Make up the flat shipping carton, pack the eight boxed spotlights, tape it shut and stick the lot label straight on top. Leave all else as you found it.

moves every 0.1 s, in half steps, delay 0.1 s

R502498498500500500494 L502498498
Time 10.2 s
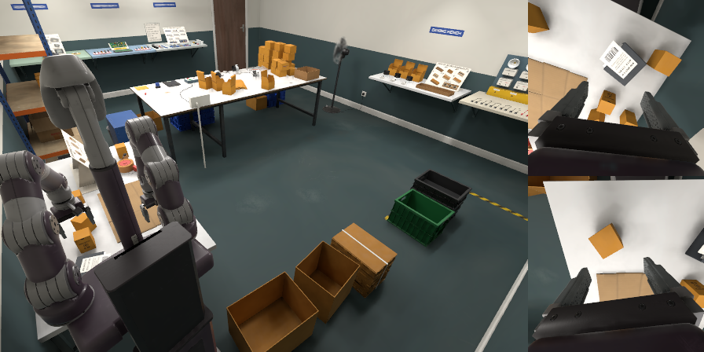C536 R383726482500600500432500426094e399605460 L320706440500600501432500426094e344602394

R504504497500516500500
R510514498500542500500
R514518498500560500500
R516520497500564500500
R516520497502564500500
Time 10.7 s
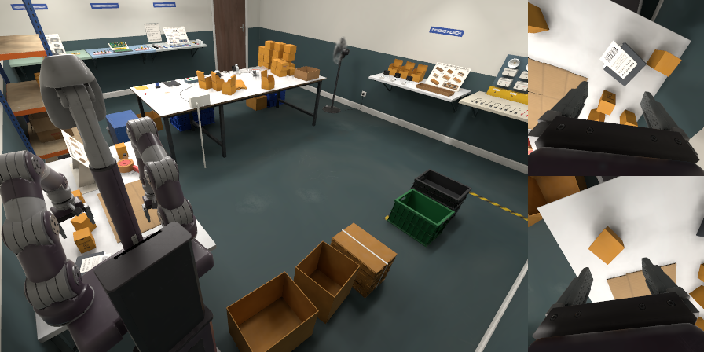C536 R385729481500600499412500452088e399607462 L320706440500600501432500426094e344602394

R516520497502564500500
R515520495500562502500
R515520495500562502500
R516520497500564500500
R514518498500562500500
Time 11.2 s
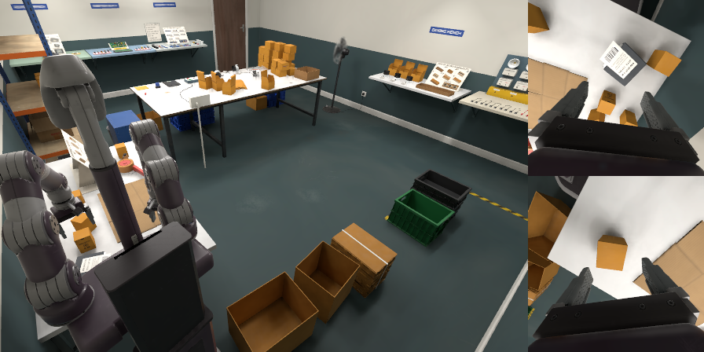C536 R389736481500600500401500511088e399611466 L320706440500600501432500426094e344602394

R512512496502544500500
R506506497502520500500
hold
hold
hold
R502498498500500500500
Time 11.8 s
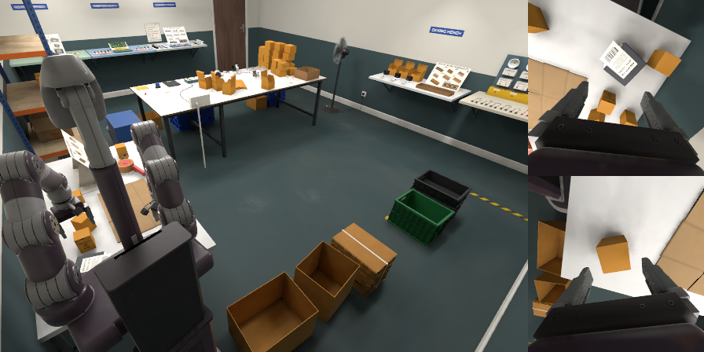C536 R391738481500600500407500537088e398613469 L320706440500600501432500426094e344602394

R502504498
R504526497
R504548499
R504554499
R504550497
R501546496
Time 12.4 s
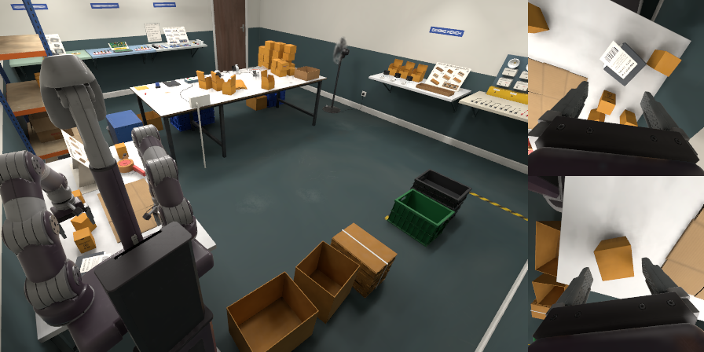C536 R391747481500600500407500537088e395621474 L320706440500600501432500426094e344602394

R499538496500500500488
R500522498
hold
hold
R502498498502502502482
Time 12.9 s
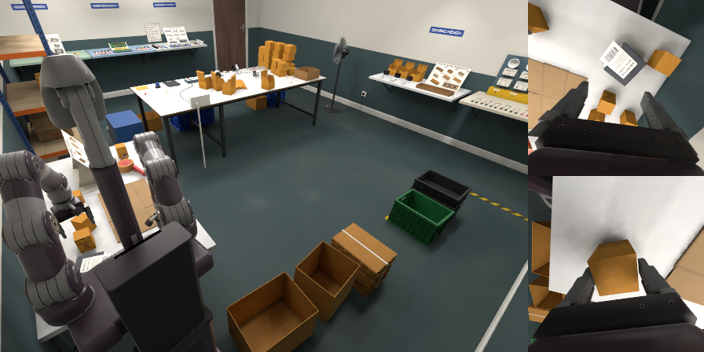C536 R391755481500600499407501537076e392629479 L320706440500600501432500426094e344602394

hold
R500500498500500500500
R500500498
R500500498500500500492
hold
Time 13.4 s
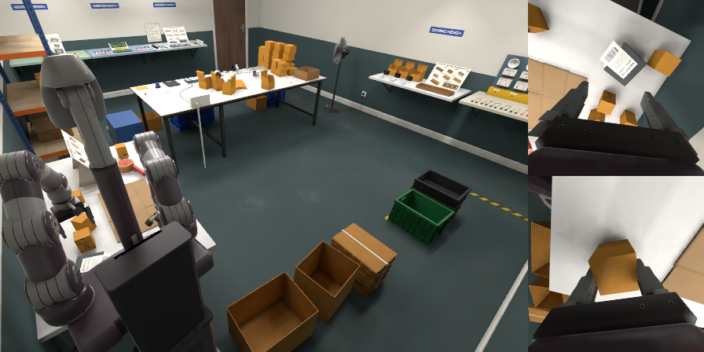C536 R391755481500600500407500538065e392629478 L320706440500600500432500426094e344602394

R504490499500494500500
R515454508500474500500
R531424517500456500500
R560438531500450500500
R578474544500448500500
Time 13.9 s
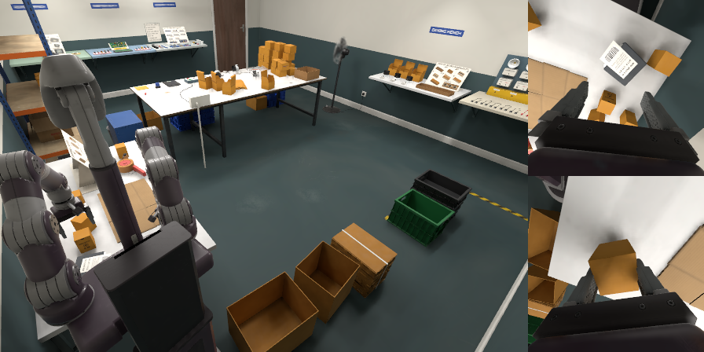C536 R395747483500600500402500520065e398620476 L320706440500600500432500426094e344602394

R577516548500448500500
R564538544500452498500
R536524524502472498500
R511502506
hold
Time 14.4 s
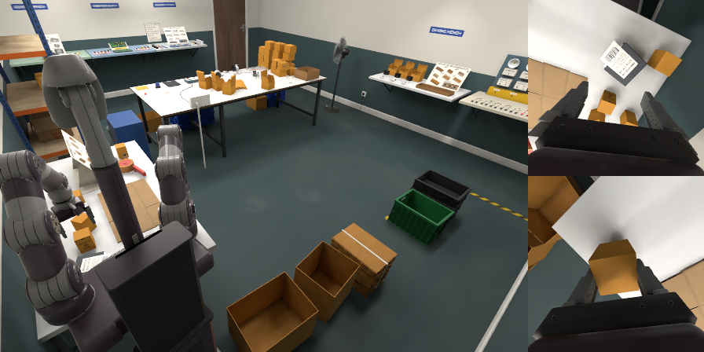C536 R412750493499600499402499479065e413624485 L320706440500600500432500426094e344602394

hold
hold
R502502498
R502518498
R500534498500500500515
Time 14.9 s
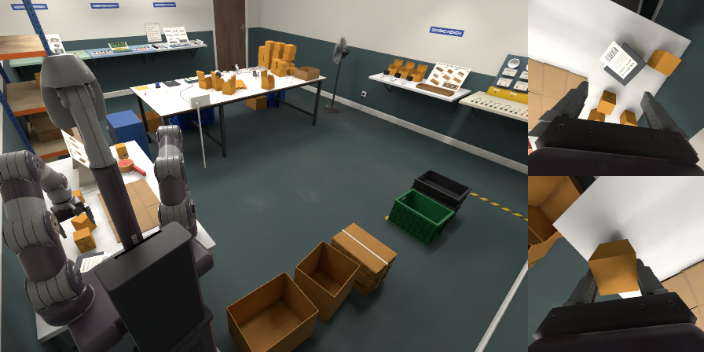C536 R412750493500600500402500479065e413624484 L320706440500600500432500426094e344602394

R499526496
hold
hold
hold
hold
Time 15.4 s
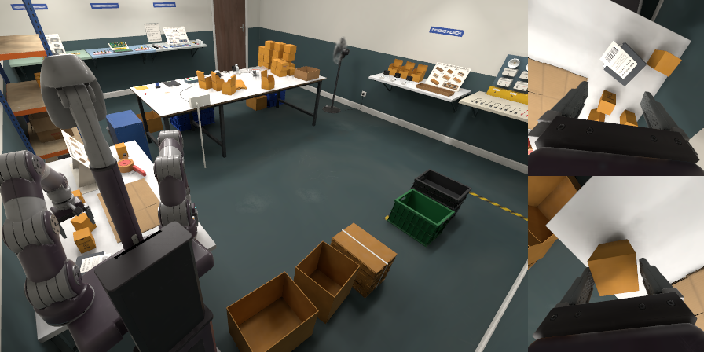C536 R412755493500600500402500479080e413629485 L320706440500600500432500426094e344602394

R502492498
R500466498
R500436500
R500434500504504497500
R500454498508510497500
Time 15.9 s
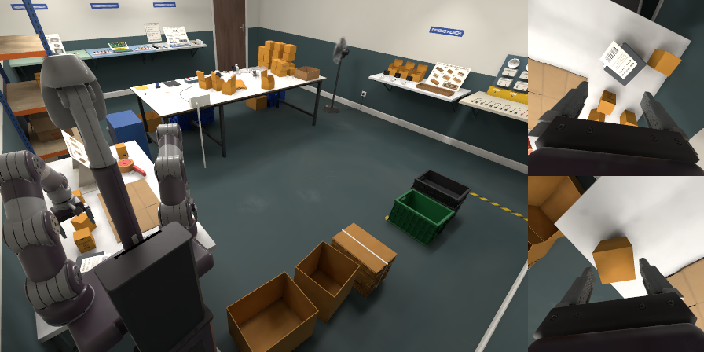C536 R412746493500600501402500479080e413622485 L320706440500600500432500426094e344602394

R497470496512514496500 L499498496
R497474496513514494500
R500472498513514494500e499492435
R500472500513516494500
R496466501519522495500
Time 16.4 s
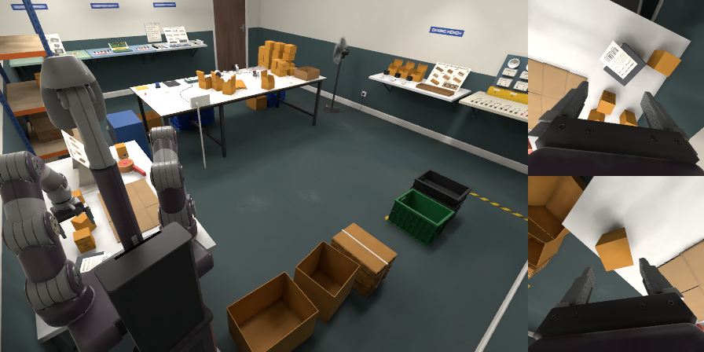C536 R412738493506599512401507492080e414616466 L320706440500600500432500426094e344602394

R492450501527530493500e508490403 Le500498500
R489438498533536492500e499476423
R488432498537538494500e495466444
R486432502542538497500e489464459
R485428505547540500500e483462470 Le500502500
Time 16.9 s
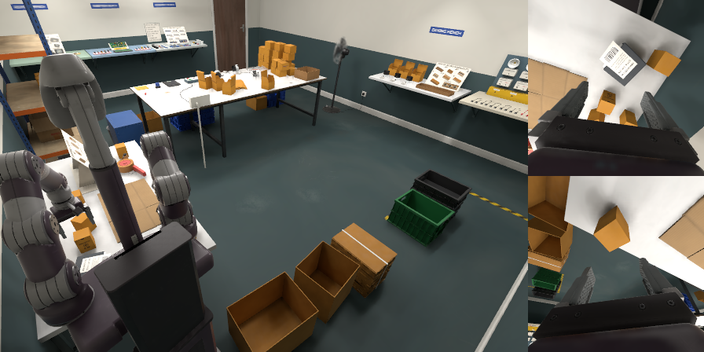C536 R409723494519591537404510525080e415611446 L320706440500600500432500426094e344601394

R484426503547536502500e484468474 Le500502498
R492452499529522501500e491486485
R500484498510508500500e497498496
R502498500e498502502
Re498502502
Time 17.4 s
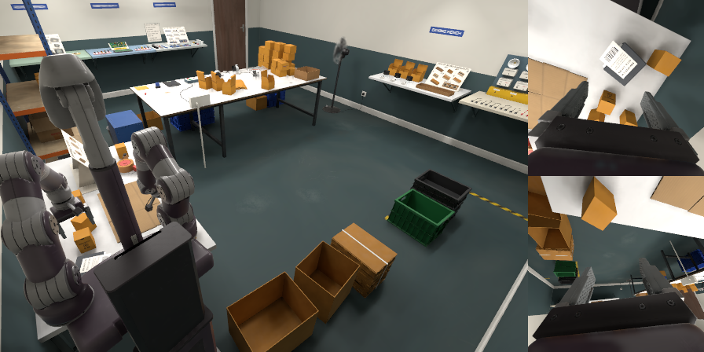C536 R407711495528578555411499546080e413605439 L320706440500600501432500426094e344602394

hold
hold
hold
B496500499
B488500498
B480501496
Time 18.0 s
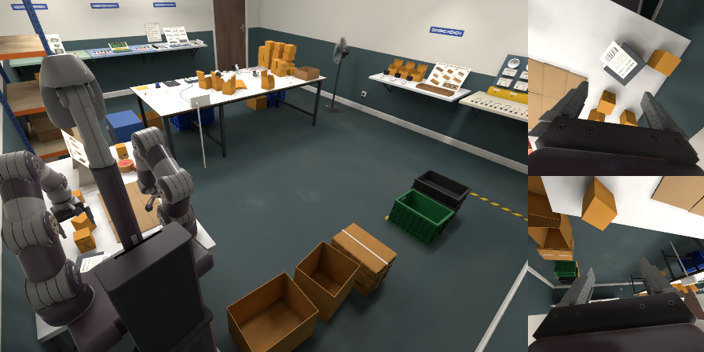C536 R407712495528579555411500546080e413605439 L320706440500600500432500426094e344602393

B472502494
B465502493
B457502492
B451502490
B445502489
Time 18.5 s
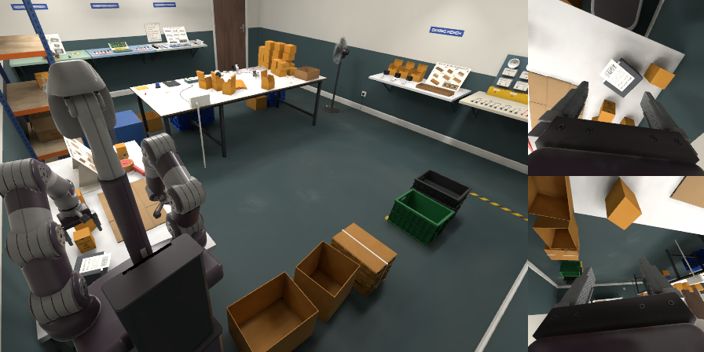C536 R421712483530579554412500548080e426605427 L333706429500600501431500428094e356602383

B441503488
B436503487
B434503486
B430504486
B430504486
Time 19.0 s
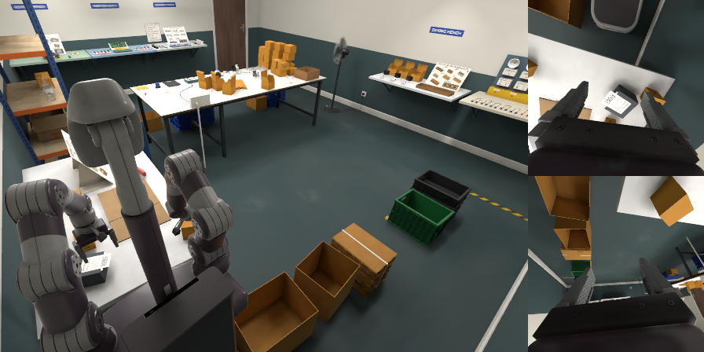C536 R452712455532579553415500553080e457605396 L362706407500600500427500432094e384602356

B430503486
B429503486
B432504486
B435504487
B437503487
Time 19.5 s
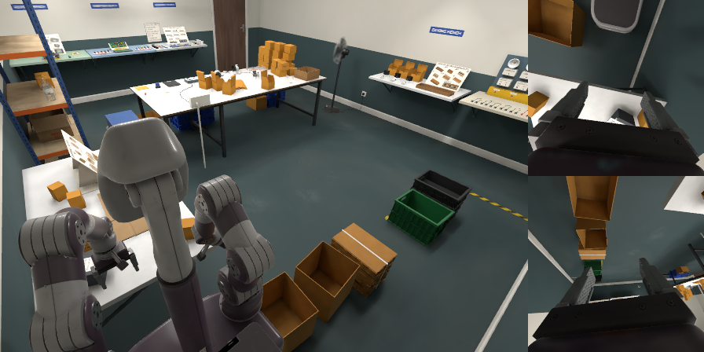C536 R480711428535579551418500557080e479605373 L387705384499600501424500435094e404602336

B443503488
B448503490
B454502491
B461501492
B468501493
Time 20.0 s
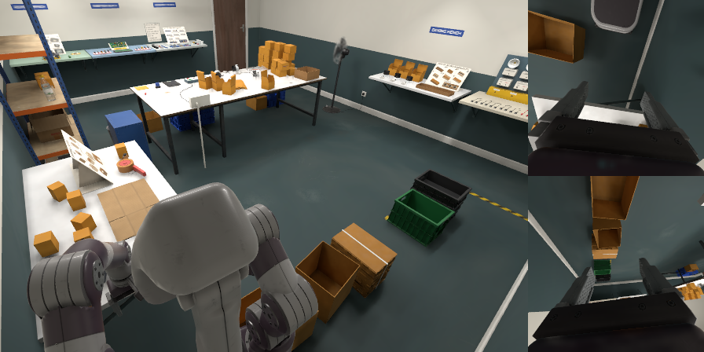C536 R503711403537579550420500560080e499605348 L408705363499600501421500439094e424602314

B476501495
B484501497
B492500499
B497497500
B499491500
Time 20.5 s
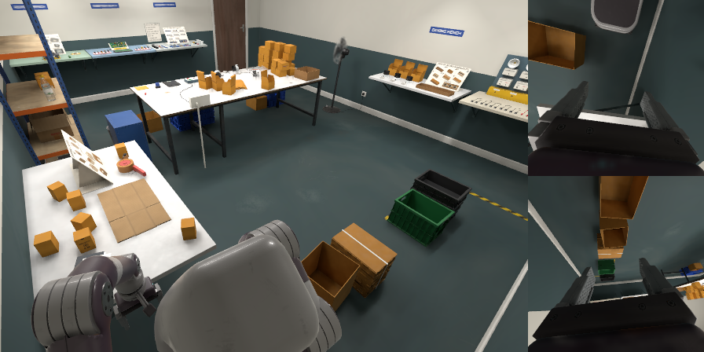C536 R511711393538579549421499561080e507605338 L416705354499600501420500440094e431602305

B498483500
B497474500
B495466500
B494459500
B493452500
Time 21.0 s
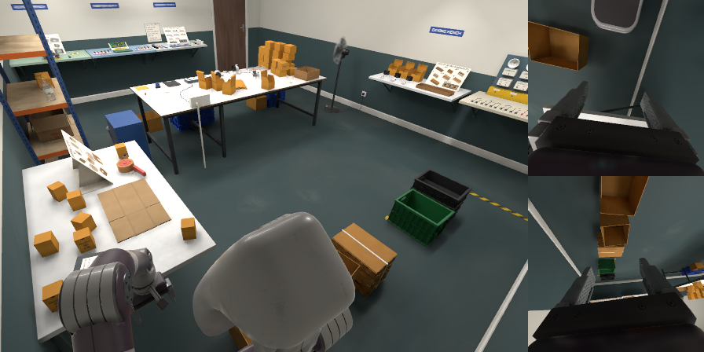C536 R520711399538578549421500561080e517605343 L425706360500600501420500440094e440602311

B493446499
B492441499
B491437500
B491433500
B491432500
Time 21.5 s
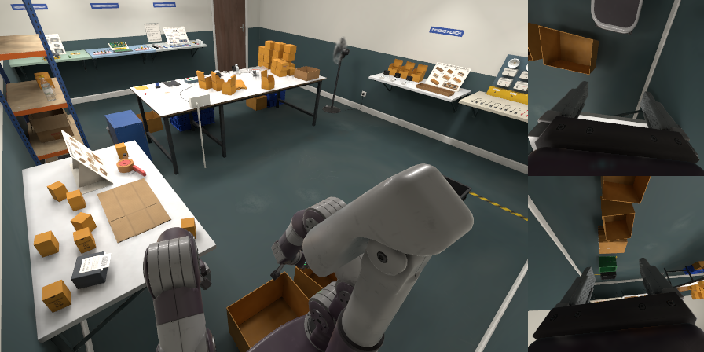C536 R547711414538579549421500561080e543605358 L452706375500600501420500440094e467602326

B490432500
B490432499
B490432499
B491434500
B491436500
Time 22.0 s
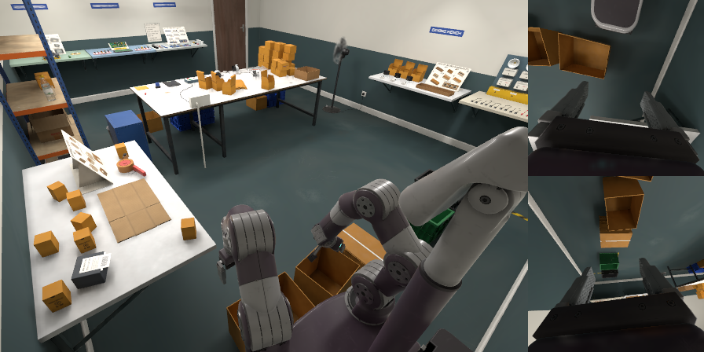C536 R580712432538579549421500562080e576605376 L485706393500600501420500440094e500602344

B492441500
B492445500
B493452500
B494458499
B495466499
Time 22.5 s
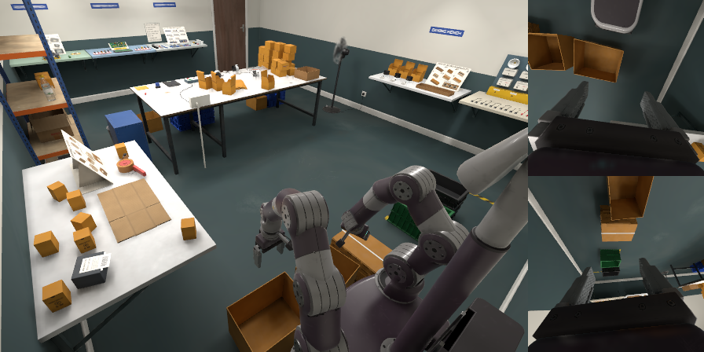C536 R609712447538579549421500562080e604605392 L513706409499600500420500440094e528602359

B496473500
B498481500
B499489500
hold
hold
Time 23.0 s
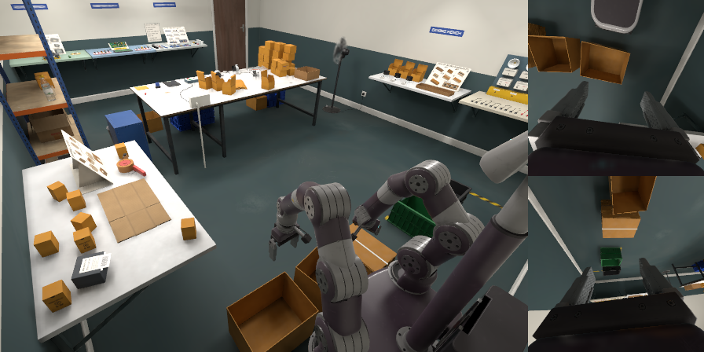C536 R621712454538579549421500562080e616605398 L525706416499600500420500440094e539602366

hold
hold
hold
hold
hold
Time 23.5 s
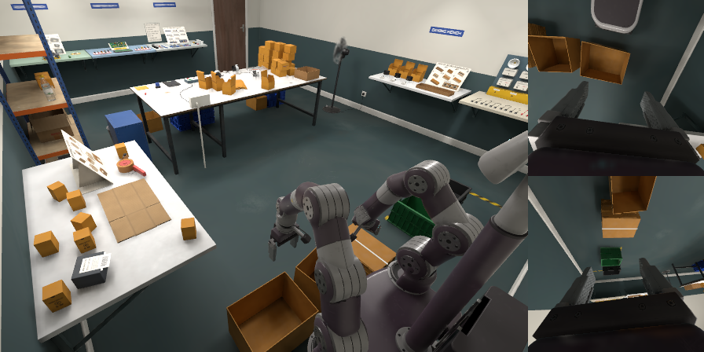C536 R620712454538579549421500562080e616605398 L525706415500600501420500440094e539602366

hold
hold
B500497500
B500493500
B500489500
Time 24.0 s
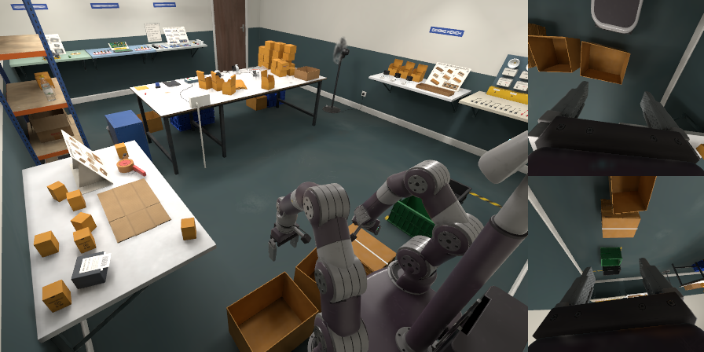C536 R620711454538579549421500562080e616605398 L525706415500600501420500440094e540602366

B500485500
B500481500
B500478500
B500475500
B500471500
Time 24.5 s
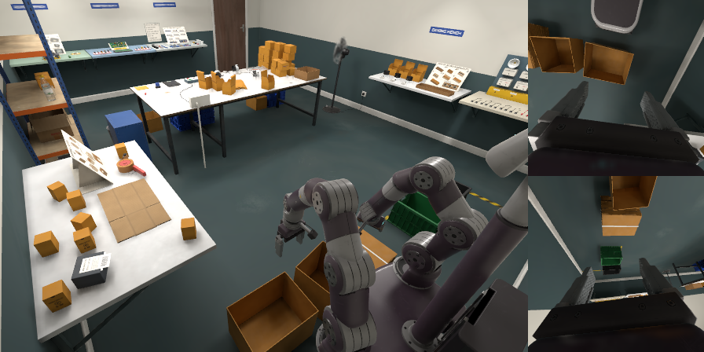C536 R627711459538579549421500562080e623605404 L532706421500600501420500440094e547602371

B500467500
B500464500
B500460500
B499457500
B499454500
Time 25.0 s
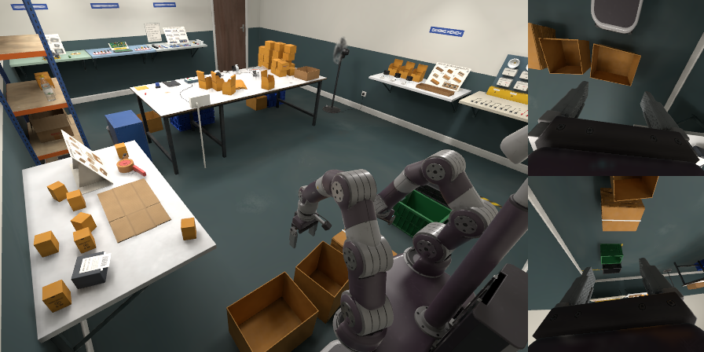C536 R642711470538579549421500562080e638605415 L547706432500600501420500440094e562602382

B500451500
B500448500
B500445500
B500442500
B500440500
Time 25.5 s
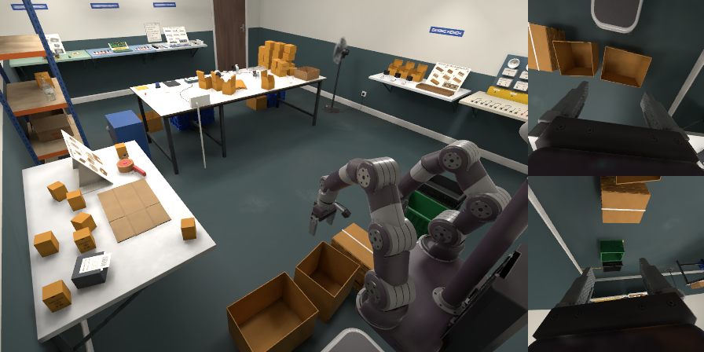C536 R664711486538579549421500562080e660605431 L569706448500600501420500440094e584602399

B499437500
B499436500
B500433500
B500433500
B500431500
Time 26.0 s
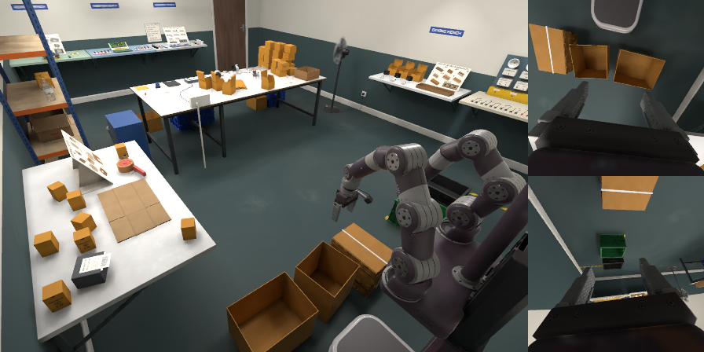C536 R692711507538579549421500562080e688605451 L597706469500600501420500440094e611602419

B500429500
B500427500
B499426500
B499425500
B500425500
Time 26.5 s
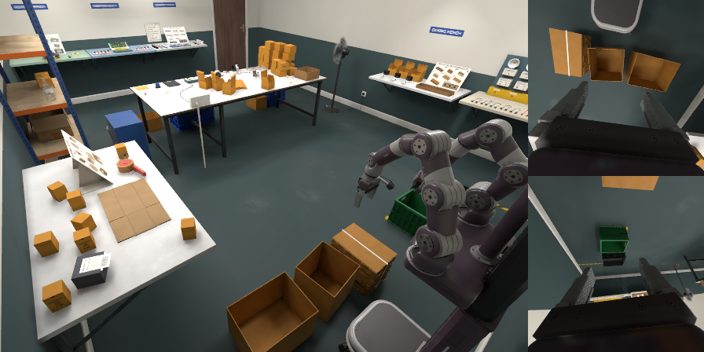C536 R723712530538579549421500562080e719605475 L628706492500600501420500440094e643602443

B500425500
B500424500
B499424500
B499425500
B500425500
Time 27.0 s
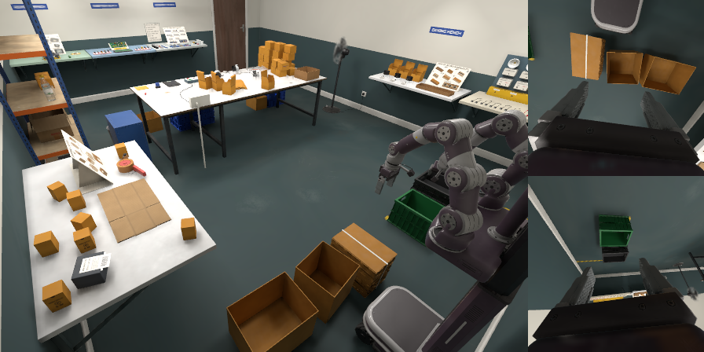C536 R760712558538579549421500562080e759605504 L665706519500600500420500440094e683602472

B500425500
B500426500
B500426500
B500427500
B499429500
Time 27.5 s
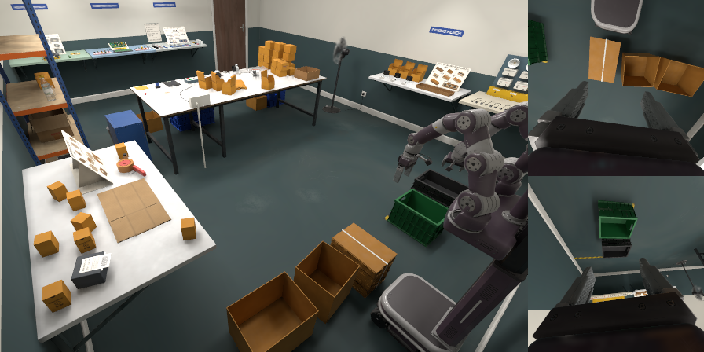C536 R789711579538579549421500562080e785605524 L694706541500600501420500440094e709602492

B499429500
B500432500
B500434500
B500436500
B500438500
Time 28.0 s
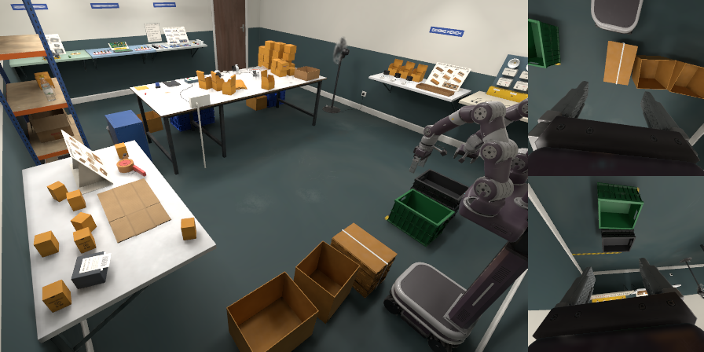C536 R820712602538579549421500562080e816605546 L725706564500600501420500440094e740602514

B500440500
B499443500
B499445500
B500447500
B500450500
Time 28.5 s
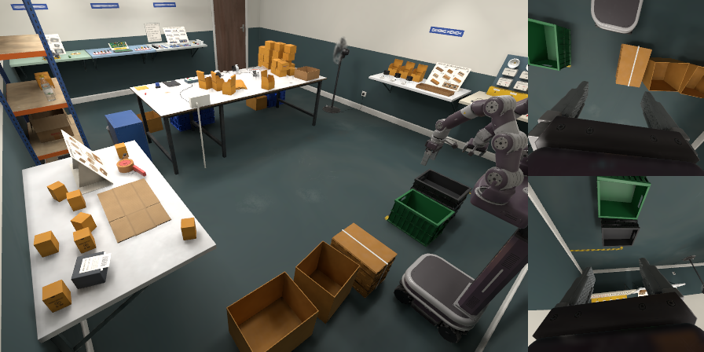C536 R846712621538579549421500562080e842605565 L751706583500600500420500440094e766602533

B500454500
B500457500
B500460500
B500462500
B500467500
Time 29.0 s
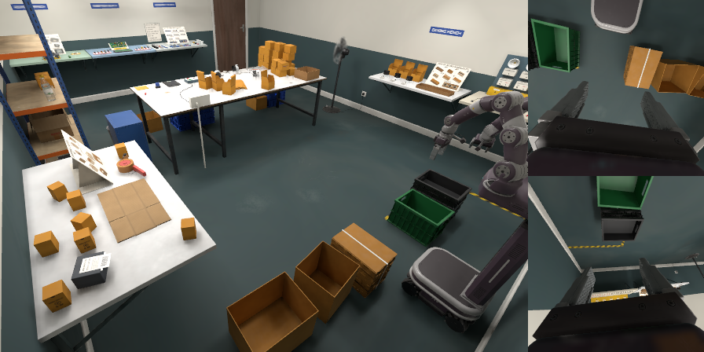C536 R866712636538579549421500562080e862605580 L771706598500600501420500440094e785602548

B500470500
B500474500
B500478500
B500481500
B500484500
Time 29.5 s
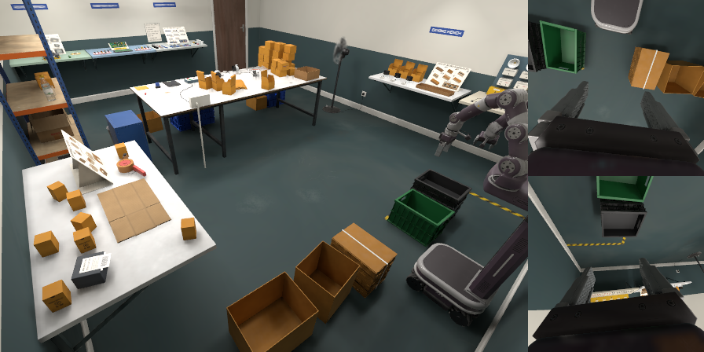C536 R879712646538579549421500562080e874605590 L783706607500600500420500440094e798602558

B500489500
B500493500
hold
hold
R475542508480480499490e470510554 L490510500514476502460e500502500
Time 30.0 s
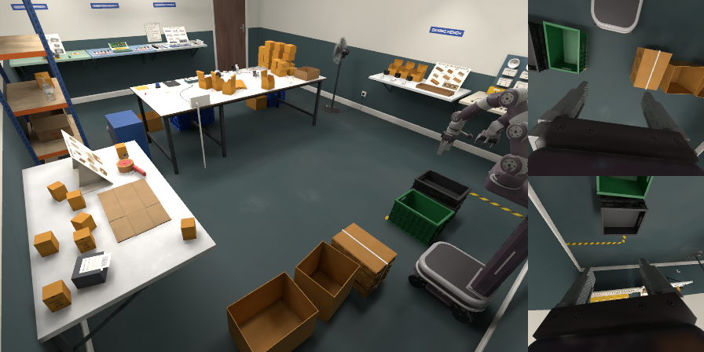C536 R883712649538579549421500562080e879605593 L788706611500600500420500440094e802602561

R451588520462458500500e451530597 L483520505529450505460
R443610524454450502500e451550606 L475526508535440504460
R443606522456448505500e464556599 L475524506535442502460
R443602522459444511500e472562598 L474524500536444500460
R442600520464444514500e474566602 L473524496538448500479e495502495
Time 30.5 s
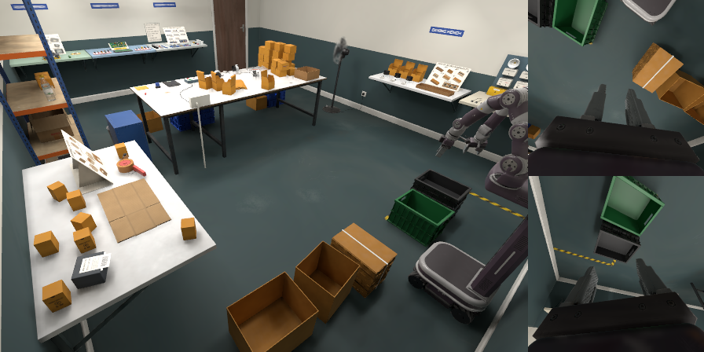C536 R871733654524592532406514530070e868615615 L783711612493597522449516415021e801601558

R448588519470450515500e479564593 L478528502541464505500e494518499
R456574515476456514500e483558578 L485530509542484511500e498516500
R460566515478458514500e493532544 L489528508541496513500e487536522
R468552513484468511500 L488526502531502513500
R470542513490472512500 L487526494520504509500
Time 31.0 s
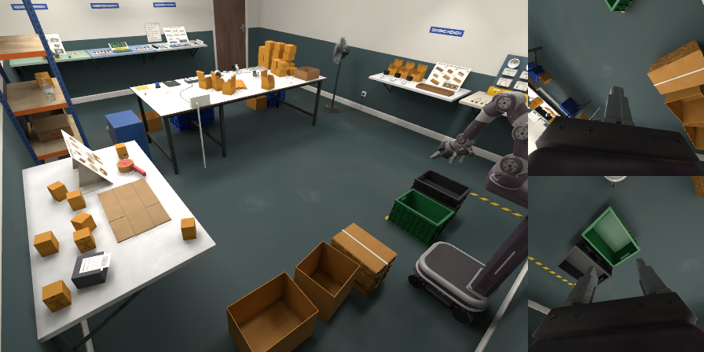C536 R859755659505599511401506485070e863631637 L777719614479582553471546416000e799607560

R481528509495482509500 L485526492513504508500
R496508501 L485528492512504508500
L488524492511504506500
L495512493
L497502496502502502500
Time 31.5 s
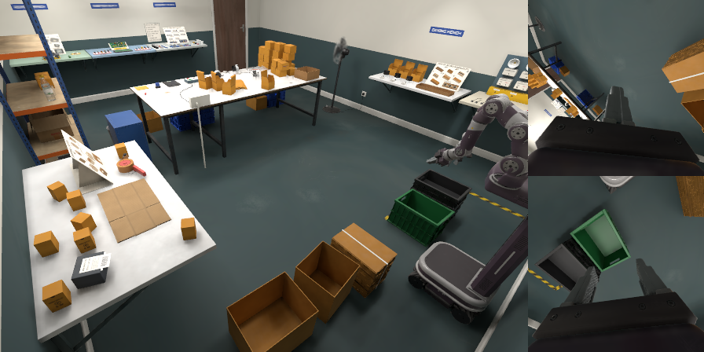C536 R855761660498600506404500473070e861636644 L773726613476573564464555425000e792616566

hold
hold
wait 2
R502498498 L501498496
L503496495
R502498498
